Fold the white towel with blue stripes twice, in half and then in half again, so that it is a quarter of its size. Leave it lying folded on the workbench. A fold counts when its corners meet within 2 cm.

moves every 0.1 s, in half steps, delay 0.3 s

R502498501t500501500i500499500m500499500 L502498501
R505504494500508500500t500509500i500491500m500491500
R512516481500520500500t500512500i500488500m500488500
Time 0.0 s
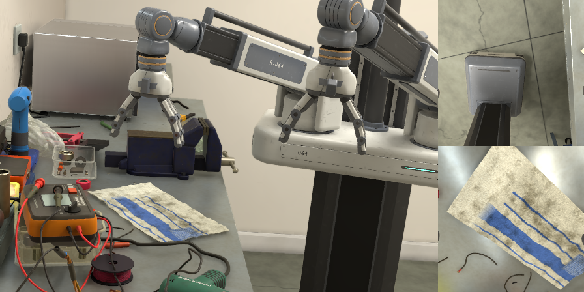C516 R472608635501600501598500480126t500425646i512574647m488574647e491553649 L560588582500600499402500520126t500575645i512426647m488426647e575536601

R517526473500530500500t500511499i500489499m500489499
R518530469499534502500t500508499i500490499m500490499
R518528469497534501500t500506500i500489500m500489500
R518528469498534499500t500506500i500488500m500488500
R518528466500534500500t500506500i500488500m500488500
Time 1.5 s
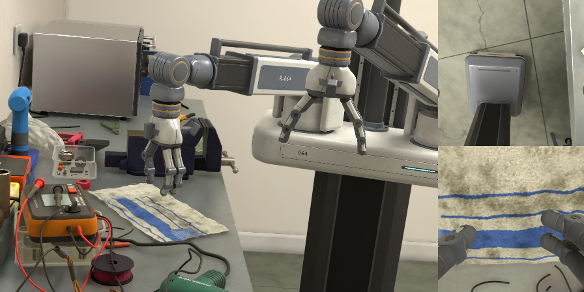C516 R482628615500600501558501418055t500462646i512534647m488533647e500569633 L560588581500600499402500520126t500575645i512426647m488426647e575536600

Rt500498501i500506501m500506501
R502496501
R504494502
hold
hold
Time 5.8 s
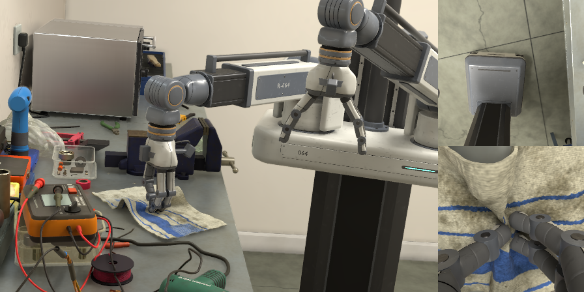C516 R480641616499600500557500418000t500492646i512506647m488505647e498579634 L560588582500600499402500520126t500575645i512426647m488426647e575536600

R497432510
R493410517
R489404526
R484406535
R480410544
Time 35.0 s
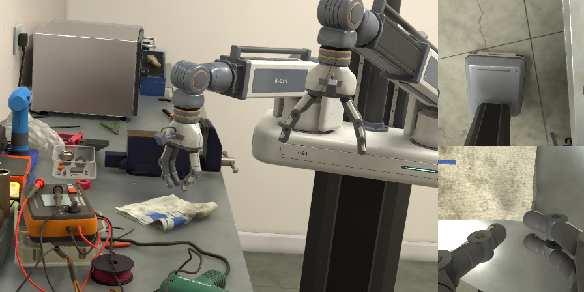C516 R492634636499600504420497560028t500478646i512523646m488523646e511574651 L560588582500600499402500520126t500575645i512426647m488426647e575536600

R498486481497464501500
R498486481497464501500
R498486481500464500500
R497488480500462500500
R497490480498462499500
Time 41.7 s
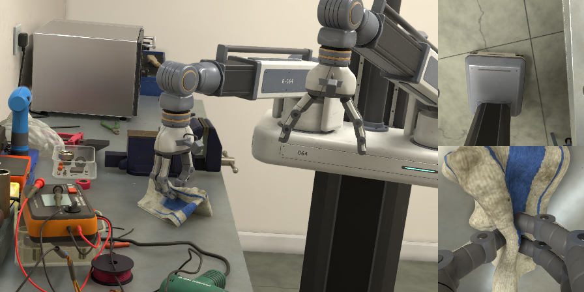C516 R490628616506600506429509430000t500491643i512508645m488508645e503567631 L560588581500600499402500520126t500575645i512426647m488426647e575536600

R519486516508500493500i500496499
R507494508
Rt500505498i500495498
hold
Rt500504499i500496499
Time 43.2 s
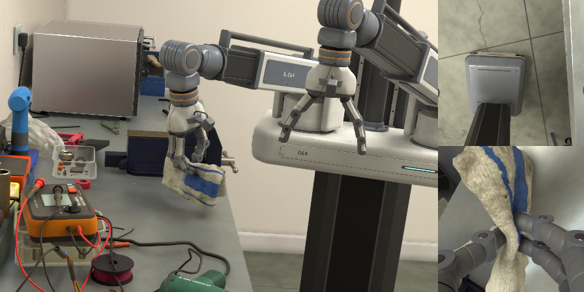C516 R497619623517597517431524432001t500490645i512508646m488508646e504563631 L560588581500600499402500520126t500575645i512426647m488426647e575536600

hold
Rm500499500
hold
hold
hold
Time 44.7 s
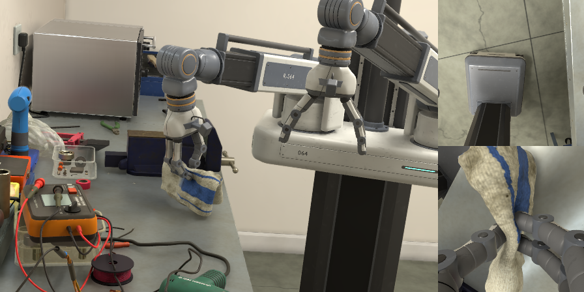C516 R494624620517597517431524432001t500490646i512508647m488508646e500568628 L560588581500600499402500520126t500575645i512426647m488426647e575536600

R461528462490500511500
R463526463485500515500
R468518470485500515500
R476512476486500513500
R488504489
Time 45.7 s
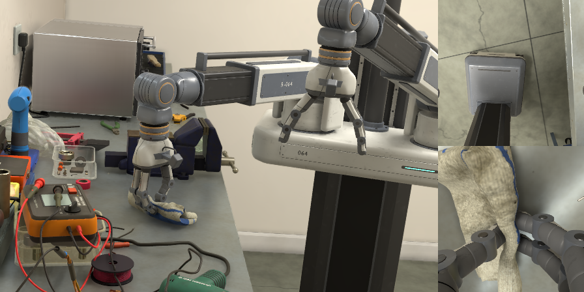C516 R479637605505600505429508430001t500490646i512508647m488508646e493576621 L560588581500600499402500520126t500575645i512426647m488426647e575536600

Rt500474502i500526502m500527502
R502494501t500464500i500537500m500537500
Rt500471499i500530499m500530499
R501494503t500484498i500518498
R501490503499500502500
R498478499495500506500m500503499
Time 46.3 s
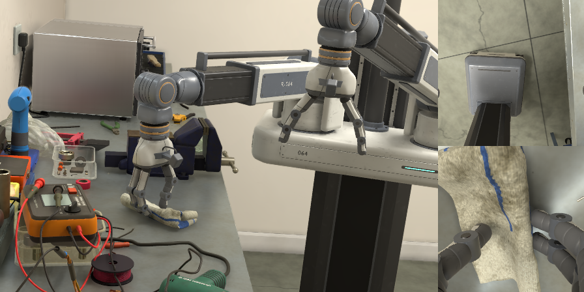C516 R479637605505600505429508430058t500461647i512536648m488536648e493576621 L560588581500600499402500520126t500575645i512426647m488426647e575536600

R497462494491500509500
R503442490492500507500
R515428485495500504500
R530424482
R544428480
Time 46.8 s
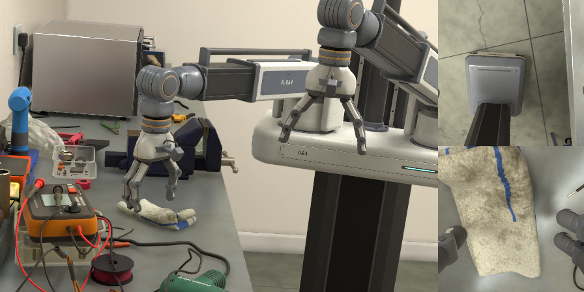C516 R479631604501600501429502430079t500451646i512548647m488548647e495569623 L560588581500600499402500520126t500575645i512426647m488426647e575536600

R553436480
R558446480
R551460484
R540472489
R523486494
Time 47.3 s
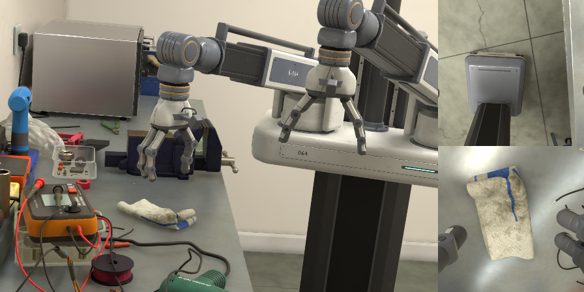C516 R489613599500600500429500429080t500451645i512548647m488548646e505555618 L560588581500600499402500520126t500575645i512426647m488426647e575536600

hold
R502496501
hold
hold
hold
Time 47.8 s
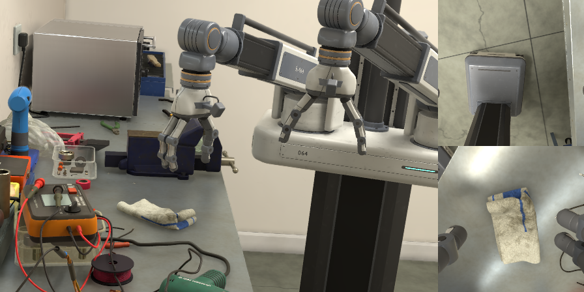C516 R495608597500600500429500430080t500451645i512548647m488548646e510552617 L560588581500600499402500520126t500575645i512426647m488426647e575536600

hold
hold
hold
hold
hold
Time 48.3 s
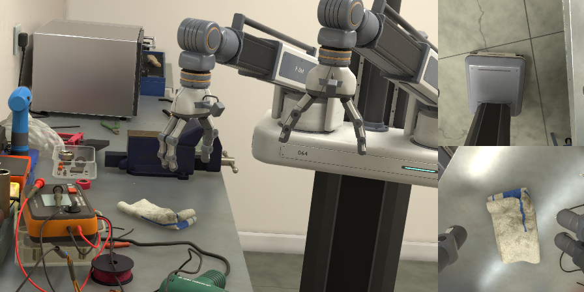C516 R495608597500600500429500430080t500451645i512548647m488548646e510552617 L560588581500600499402500520126t500575645i512426647m488426647e575536600

hold
hold
hold
hold
hold
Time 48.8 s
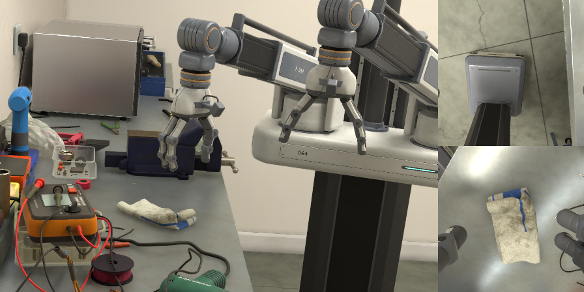C516 R495608597500600500429500430080t500451645i512548647m488548646e510552617 L560588581500600499402500520126t500575645i512426647m488426647e575536600

done
